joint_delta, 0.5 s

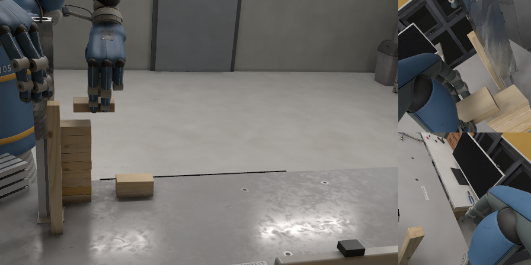R joints 166 18 -5 94 -13 -33 -6, 710 -441 1206, 0 0 -100, 100 0 0, 154, tips 26 -17 196, 37 167 198, 7 168 200, -22 168 194. L joints 146 -6 31 91 1 -22 -21, 676 -116 1070, 0 0 -100, -70 72 0, 51, tips 26 -36 198, 42 -113 200, 11 -114 199, -19 -68 91. Torso joints 198. Camera 1599 -1174 1555, -45 81 -38, 86 51 8

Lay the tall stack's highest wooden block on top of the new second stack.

R501501499500500499499500 L400582475442456491415485t502475495i499513498m499512497r500501501
